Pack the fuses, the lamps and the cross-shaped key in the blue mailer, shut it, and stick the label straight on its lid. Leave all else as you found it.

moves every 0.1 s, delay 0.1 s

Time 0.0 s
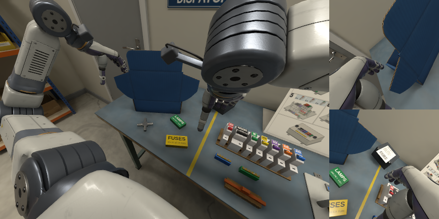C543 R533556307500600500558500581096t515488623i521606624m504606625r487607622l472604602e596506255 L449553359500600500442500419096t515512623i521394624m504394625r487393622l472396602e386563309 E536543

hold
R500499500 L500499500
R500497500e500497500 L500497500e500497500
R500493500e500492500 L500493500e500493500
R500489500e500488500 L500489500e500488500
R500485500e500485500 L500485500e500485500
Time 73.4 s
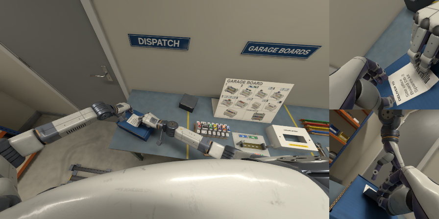C557 R462663332434570529436428528000t515540624i524552625m507551624r490542556l478542551e576628270 L440660343500600500453500412034t515478625i521429625m504429626r488428621l472426609e376586262 E492557

L508504497
L515509496
L515513496
L508514498
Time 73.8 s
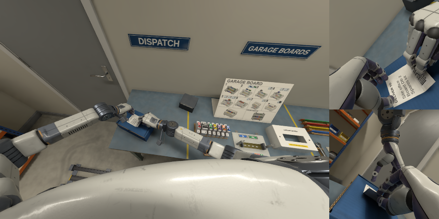C557 R462663332435570529436428528000t515540624i524552625m507551624r490542556l478542551e576628270 L444662342500600500453500412034t515478625i521429625m504429626r488428621l472426609e378589263 E492557

L503512499
L500509500
L499506500
L500505500
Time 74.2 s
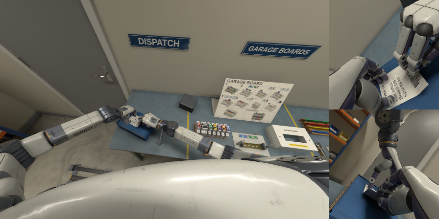C557 R462663332435570529436428528000t515540624i524552625m507551624r490542556l478542551e576628270 L445666341500600500453500412034t515478625i521429625m504429625r488428621l472426609e379591264 E492557

hold
Lm501499500
Li500498500
Lt499499499m501498500
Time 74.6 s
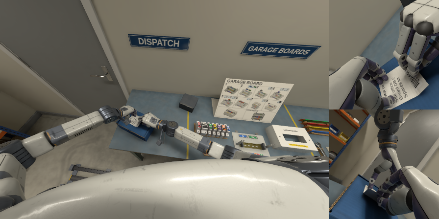C557 R462663332434570529436428528000t515540624i524552625m507551624r490542556l478542551e576628271 L445667342501600501453501412034t515478625i521430625m504429625r488428621l472426609e379592264 E492557

Lm500498500
Rt500505499i499497499m499497499 Li501498501
Rt500501500i500499500m500499500
Rt500498500i500502500m500502500 Lt501498500i500499500
Rt500496500i500505500m501504500 Lt501493499i500501500m500502500
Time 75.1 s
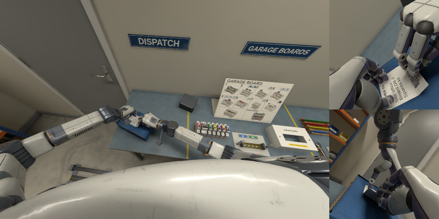C557 R462663332434570529436428528000t515539624i524552625m506551624r490542556l478542551e576628271 L445667342501600501453501412033t515477624i521430625m504428625r488428621l472426609e379592264 E492557

Rt500489500i502512500m500513500r500499502l500499501 Lt501492499i500503500
Rt500485500i500513500m500514501r500497503l501498505 Lm500503500
Rt499485499r500498506l500499503 Lt500498500
Rt499489499m500505501r500499504l501499505 Lt499508501i500497500m500499500
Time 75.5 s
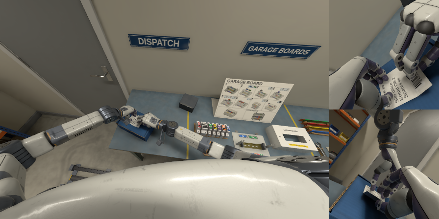C557 R462663332434570529436428528017t516530624i525562625m507562624r490541558l478541553e576628271 L445667342501600501453501412025t516470623i521431625m504430625r488428621l472426609e379592264 E492557

Rr500500503l500499504
Rr500500502 Li500496501
Rt499497500r500500502l500499502 Lt500504501m500498501
Rt498498500r500500502 Li499496501
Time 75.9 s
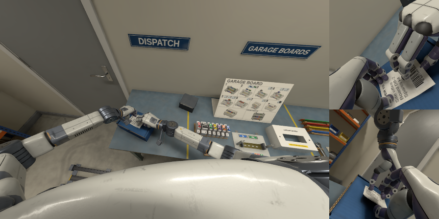C557 R462663332434569529436428528031t516521623i524567625m507567625r490540563l478539558e576628271 L446667342501600501453501412032t515477624i521430625m504429625r488428621l472426609e379592264 E492557

Rt498499501r500500502l501500501
R502500500t499501501r500500502 Lt500499500
R503500500 Li500496501
R504500499t500502501
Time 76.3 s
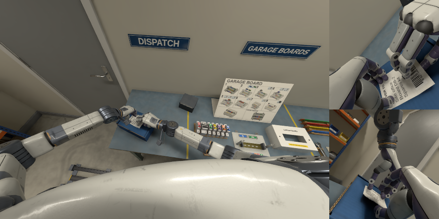C557 R462662332434569529436428528031t514521624i524567625m507567625r490540565l479539559e576628271 L445667342501600501453501412034t515478624i521430625m504429625r488428621l472426609e379592264 E492557

R504500499t500504500
R505500499t501504500 Li500495501m499499501
R505500498
R506500498
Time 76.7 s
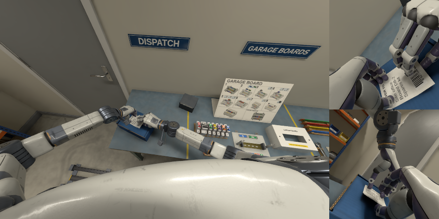C557 R464662331435570529436428528027t515525624i524567625m507567625r490540566l479539559e579628270 L445667342501600501453501412034t515478624i521430625m504429625r488428621l472426609e379592264 E492557

R506500498t500501500 Li500495501
R506500498
R507499497 Lm500498500
R509499497
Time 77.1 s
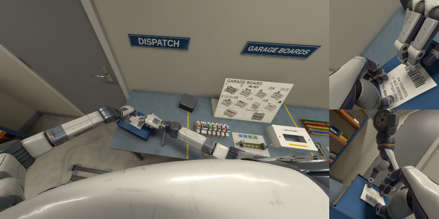C557 R466662330434570529436428528026t515526624i524567625m507567625r490540566l479539559e581627269 L445667342501600501453501412034t515478624i521429625m504429625r488428621l472426609e379592264 E492557

R508499498 Li500495501
R505500499
hold
hold
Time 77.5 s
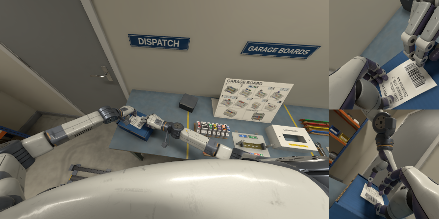C557 R469661329434570529436428528026t515526624i524567625m507567625r490540566l479539559e583627268 L445667342501600501453501412034t515478624i521429625m504428625r488428621l472426609e379592264 E492557

Li501494501m500500501
hold
hold
hold
R499501502 Lm500501500
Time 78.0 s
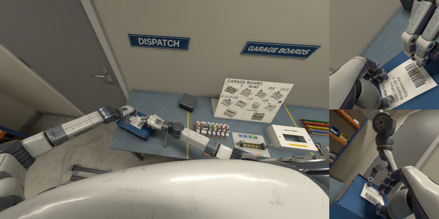C557 R469661329434570529436428528026t515526624i524567625m507567625r490540566l479539559e583627268 L445667342501600501453501412035t515478624i521428626m504428626r488428621l472426609e379592264 E492557

hold
Li500495501
hold
hold
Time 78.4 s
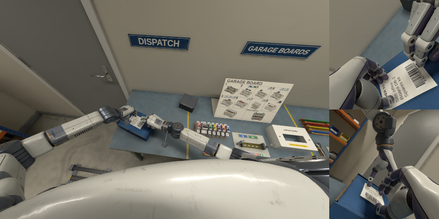C557 R469662329434570529436428528026t515526624i524567625m507567625r490540566l479539559e583627268 L445667342501600501453501412034t515478624i521428626m504429626r488428621l472426609e379592264 E492557

R507499498 L499494500i499496500
R515496494 L502484498
R526489489 L517484492500499501500i499500500
R533480485 L530494483500498501500i500503500
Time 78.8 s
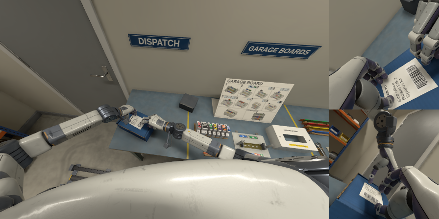C557 R473661327435570529436428528026t515526624i524567625m507567625r490540566l479539559e586626266 L446663341501600500453500411036t515478624i521425626m504429626r488428621l472426609e379590263 E492557

R537472483 L527510484500498500500i501504500
R535468484 L513518493e508511501
R530467487 L501517499
R523468490 L499506501
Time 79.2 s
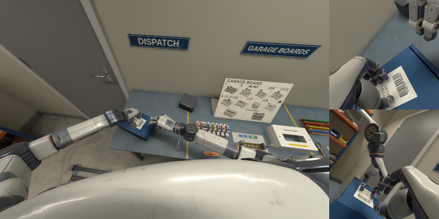C557 R488648321435570530436428528026t515526624i524567625m507567625r490540566l479539559e606616264 L454666337500600501455501411033t515478624i521430626m504429625r488428621l472426609e381595263 E492557

R516474493 L498493500i500499500
R511482495 L501483498499500501500m500499500
R506491497 L515483493
L527495487
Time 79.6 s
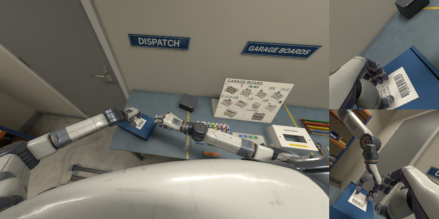C557 R493640318435570529436428528026t515526624i524567625m507567625r490540566l479539559e613610264 L455662336500600500455500411034t515478624i521429626m504429626r488428621l472426609e381594263 E492557

L524511488
L511520495
R500500501 L501517499
L499506500
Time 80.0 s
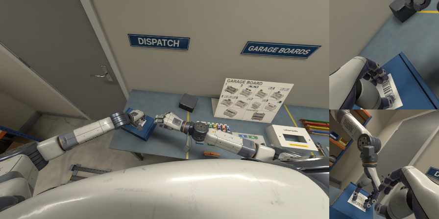C557 R493639318434570529436428528026t515526624i524567625m507567625r490540566l479539559e613610264 L462666333500600500455500411033t515478624i521430625m504429625r488428621l472426609e385599264 E492557

L498494499
L498482499
L493470499
L486464498
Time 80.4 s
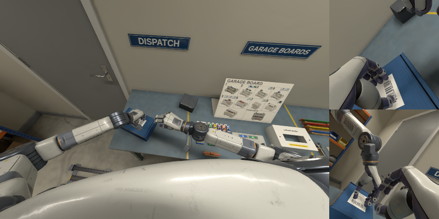C557 R493639318434570529436428528026t515526624i524567625m507567625r490540566l479539559e613610264 L461660332500600500455500411034t515478624i521429626m504428625r488428621l472426609e383597263 E492557

L476463496e477472493
L468464494e474467488
L462469493
L461475493
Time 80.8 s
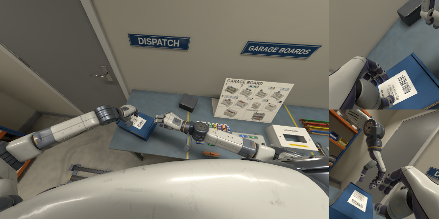C557 R493639319434570529436428528026t515526624i524567625m507567625r490540566l479539559e614609265 L450646330500600500455500411034t515478624i521429626m504428625r488428621l472426609e373585259 E492557

L465482494
L472488495
L484493498
L494497499
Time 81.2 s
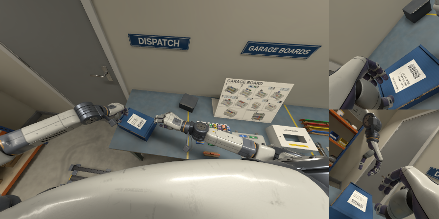C557 R493639319434570529436428528026t515526624i524567625m507567625r490540566l479539559e614610265 L439641328500600500455500411034t515478624i521429626m504428625r488428621l472426609e368578252 E492557

hold
hold
L500501500
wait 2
R500500499 L500501500
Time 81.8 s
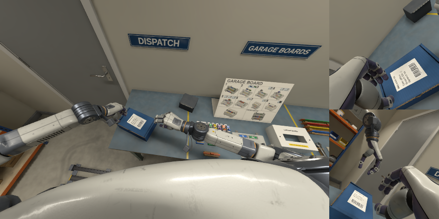C557 R493639319434570529436428528026t515526624i524567625m507567625r490540566l479539559e614609265 L438641328500600500455500411034t515478624i521429626m504428625r488428621l472426609e367576251 E492557

hold
hold
hold
hold
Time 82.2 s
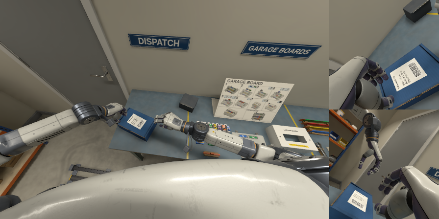C557 R493639318434570529436428528026t515526624i524567625m507567625r490540566l479539559e614609264 L438641328500600500455500411034t515478624i521429626m504428625r488428621l472426609e367576251 E492557

hold
hold
hold
hold
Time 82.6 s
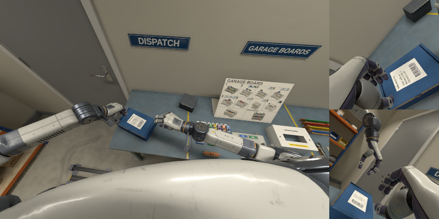C557 R493639318434570529436428528026t515526624i524567625m507567625r490540566l479539559e614609264 L438641328500600500455500411034t515478624i521429626m504428625r488428621l472426609e367576251 E492557

hold
hold
hold
hold
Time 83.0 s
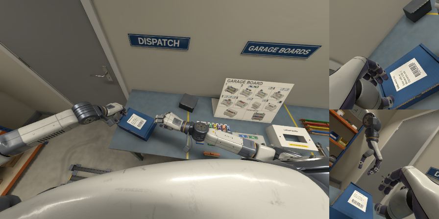C557 R493639318434570529436428528026t515526624i524567625m507567625r490540566l479539559e614609264 L438641328500600500455500411034t515478624i521429626m504428625r488428621l472426609e367576251 E492557

done
